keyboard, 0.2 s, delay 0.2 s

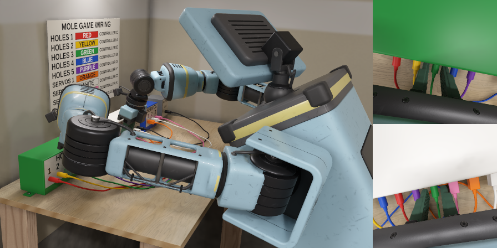R -183 458 1287, -26 96 9, 34 0 94, 22. L -286 459 1005, -22 97 9, 36 0 93, 22. Base. Camera 506, 2 30 96, 100 -6 0

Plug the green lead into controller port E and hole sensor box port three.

R> d11 r23 s2 z28 L> d10 r23 s5 j1 z29
